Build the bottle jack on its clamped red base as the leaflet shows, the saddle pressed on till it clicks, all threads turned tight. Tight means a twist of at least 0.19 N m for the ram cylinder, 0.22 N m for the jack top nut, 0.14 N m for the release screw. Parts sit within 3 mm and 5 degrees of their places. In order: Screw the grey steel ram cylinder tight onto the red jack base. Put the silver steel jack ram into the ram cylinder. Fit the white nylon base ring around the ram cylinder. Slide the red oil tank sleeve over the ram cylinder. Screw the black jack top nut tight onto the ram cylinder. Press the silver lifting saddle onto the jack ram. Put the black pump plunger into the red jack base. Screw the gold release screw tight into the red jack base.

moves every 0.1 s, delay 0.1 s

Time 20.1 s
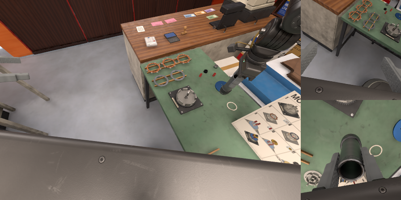C560 R592603330500600500541500591035e632516288 L390573322561553559572495430110e348528215

B500500499
B500500494
B500500488
B500500481
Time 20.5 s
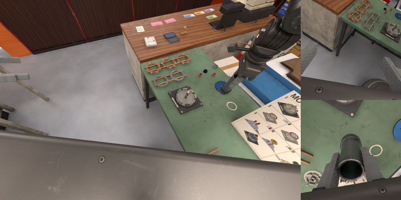C560 R592603331500600500541500591035e633516288 L390573322561553559572495430110e349528216

B500500475
R501499499 L501500500 B500500469
B500500464
B500500458
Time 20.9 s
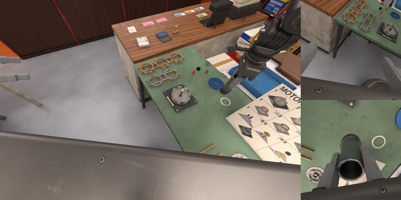C560 R592603331500600500541500591035e634517286 L390573323561553559572495430110e349528218

R500498499500501500500 B500500453
R501498499 L501499500 B500500448
B500500442
B500500438
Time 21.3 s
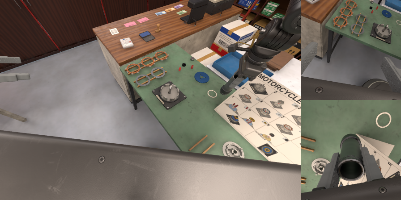C560 R592603330500600500542500591035e634517285 L390573323561553559572495430110e349528219

B500500433
L500500500 B500500430
B500500428
B500500426
